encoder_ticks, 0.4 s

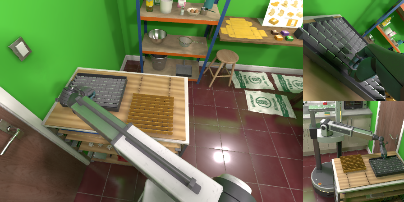R joints -63 85 232 -36 -66 64, 488 662 946, 6 -3 -100, 99 14 6, 7, tips 15 36 122, 24 58 122, 7 59 122, -9 31 78, -18 32 69. Torso joints 698. Base. Head 10 53. Camera 26 187 1669, 59 11 -80, 18 -98 0
1329,3020,232,1633,1299,2775,7,15,36,122,24,58,122,7,59,122,-9,31,78,-18,32,69,698,0,0,2048,2167,2656

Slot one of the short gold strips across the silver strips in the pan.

1358,3054,185,1649,1286,2730,7,15,37,122,24,59,122,7,58,122,-9,31,77,-18,32,70,698,0,0,2048,2167,2656
